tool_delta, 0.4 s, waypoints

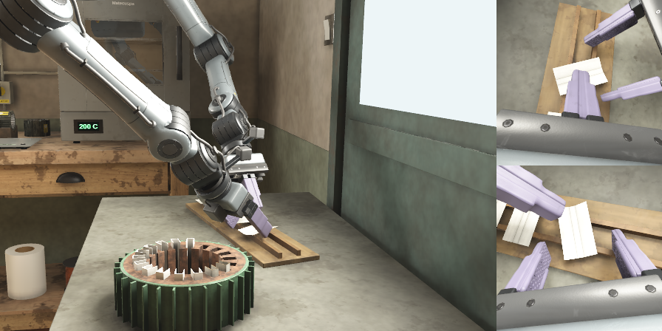R 4 311 1040, 48 71 51, 73 -1 -68, 82. L 20 284 1092, 29 71 -65, -91 0 -41, 0. Base. Camera 353, 0 18 98, 100 -1 0

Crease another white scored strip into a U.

R499499501503500498488 L502500504
